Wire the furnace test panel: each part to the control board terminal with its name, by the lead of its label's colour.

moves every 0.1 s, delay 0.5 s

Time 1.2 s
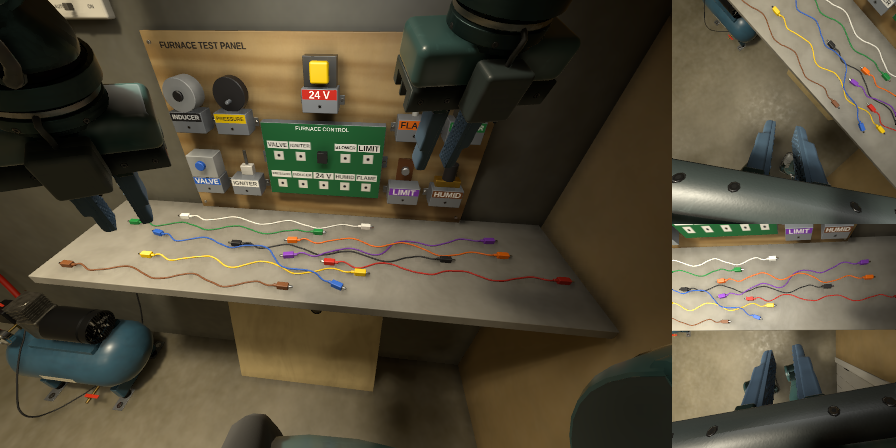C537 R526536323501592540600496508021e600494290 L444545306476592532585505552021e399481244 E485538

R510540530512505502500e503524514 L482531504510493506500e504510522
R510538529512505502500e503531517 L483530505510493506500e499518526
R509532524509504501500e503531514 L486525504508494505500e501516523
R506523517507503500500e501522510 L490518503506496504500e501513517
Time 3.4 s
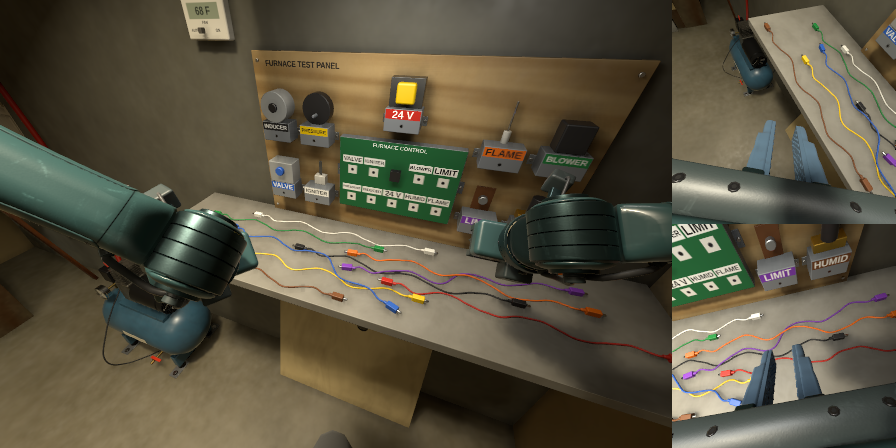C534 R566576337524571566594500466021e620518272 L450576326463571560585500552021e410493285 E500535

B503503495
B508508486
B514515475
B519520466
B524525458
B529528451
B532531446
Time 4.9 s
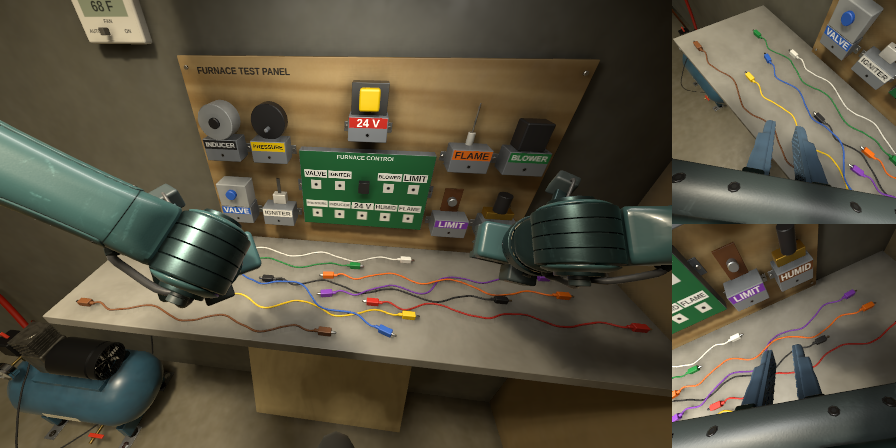C534 R566576337525571566594500465021e619518270 L451576326463571560585500552021e410493289 E500535

B505505490
R501500499
hold
hold
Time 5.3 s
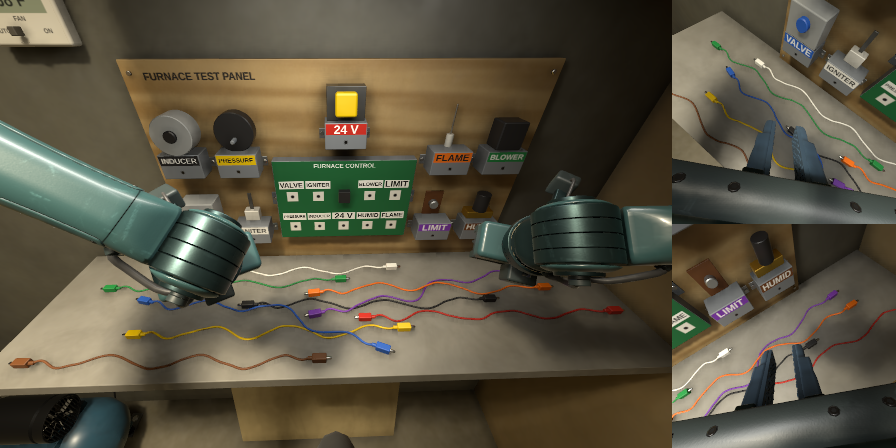C534 R566576337525571566594500465021e620518271 L451576326463571560585500552021e410493287 E500535

hold
hold
hold
R509503504500503500500 L508503504500497500504
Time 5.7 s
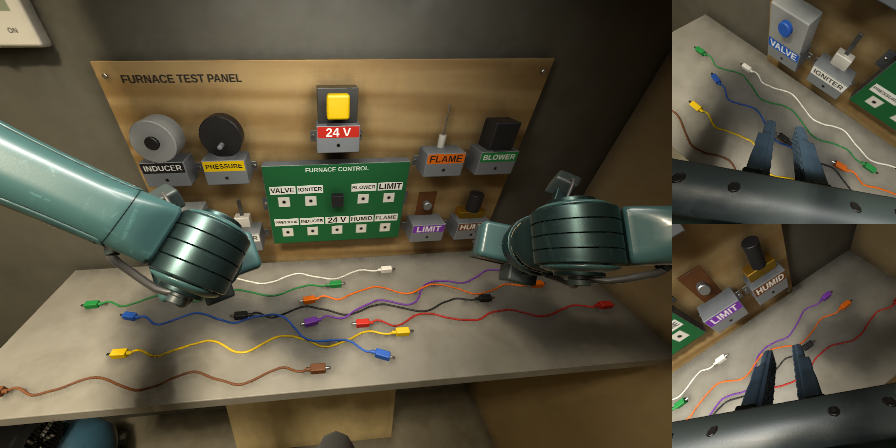C534 R566576337525571566594500465021e620518271 L450576326463571560585500552021e410493286 E500535

R518507508500507500500e503509499 L517507508500492500500
R525510511500512500500e503514502 L524509511500488500500
R528512512500516500500 L526510512500485500500
R528512512500517500500 L525511513501483500500
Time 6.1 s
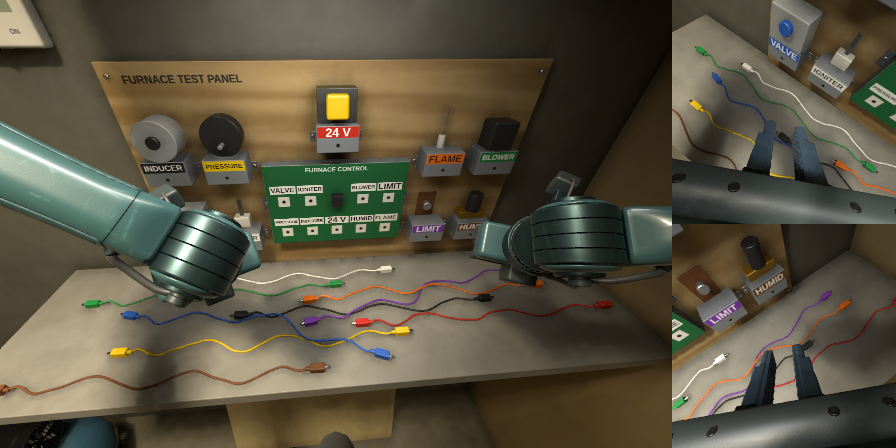C534 R566576337525571566594500465021e620518271 L451576326463571560585500552021e410493286 E500535

R526512511500517500500 L525511512501482500500
R525512511499518500500 L524511511500482500500
R524512511499518500500 L522511511500482500500
R522512511500517500500 L521512511501482500500
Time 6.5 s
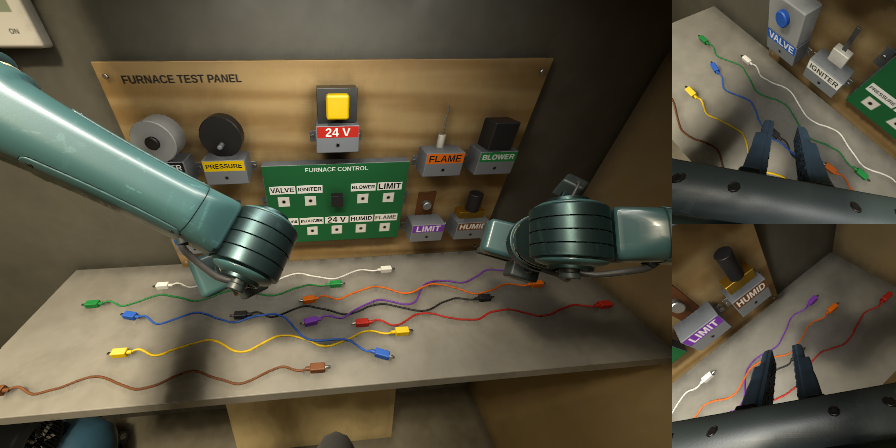C534 R576579341535571561587500450021e621522272 L460579330454571553575500566025e425496294 E500535

R522513510500517500500 L521512511501482500500
R521514511500518500500 L520513512500483500500
R521516511500518500500 L519515512500483500500
R519518511500517500500 L519517512501482500500
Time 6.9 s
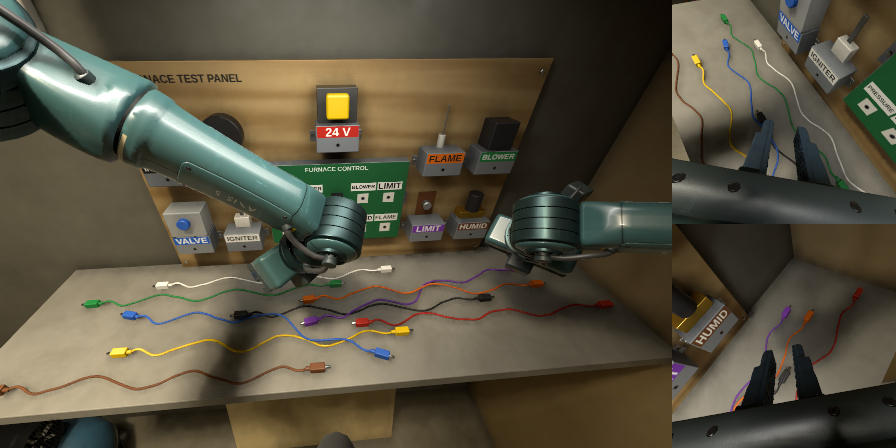C534 R587585346551571549570500429021e618524277 L470584335441571538554500584025e441504302 E500535

R518520511500517500500 L518519512501482500500
R515524510499517500500 L514524511501483500500
R511527508499516500500 L510527510501485500500
R506525505500511500500 L505524506501488500500e512534499
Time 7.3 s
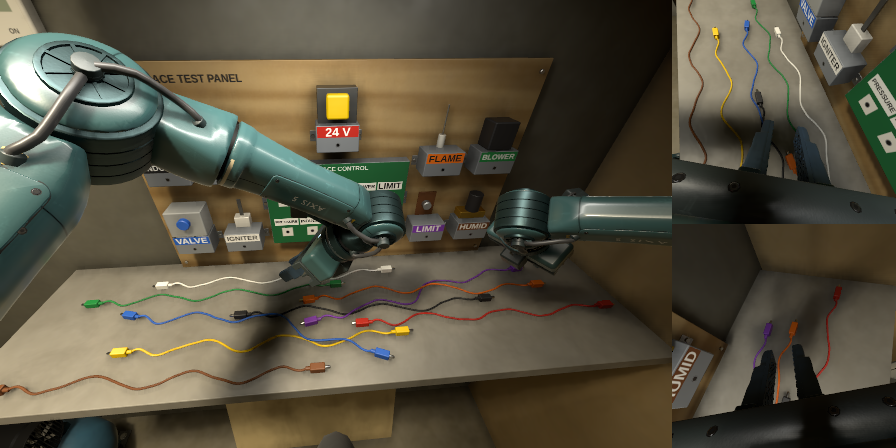C534 R597591351562571534548500412021e614527283 L479590340432571520529501596025e455515305 E500535

R502520502500507500500 L502519503501492499500
R500511500 L500511501
L500503500500500500500
L500500500
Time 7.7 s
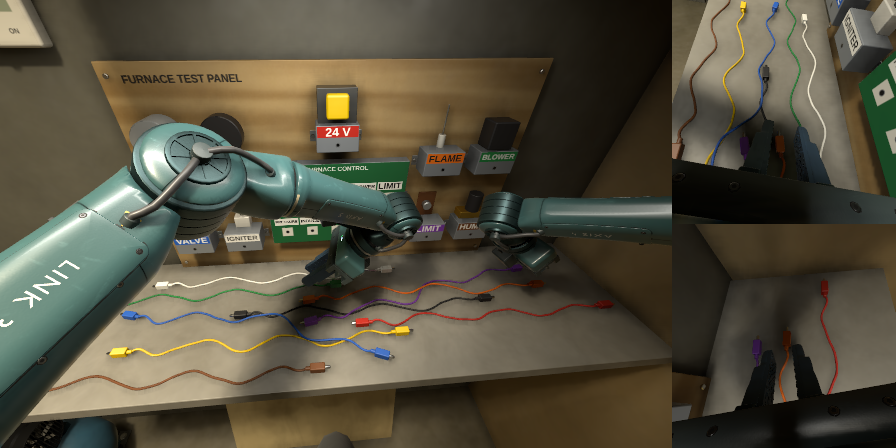C534 R603601355569571517524499403021e608532291 L486600345429570502503500600025e467532306 E500535

hold
B500499500
B500495501
B500489501
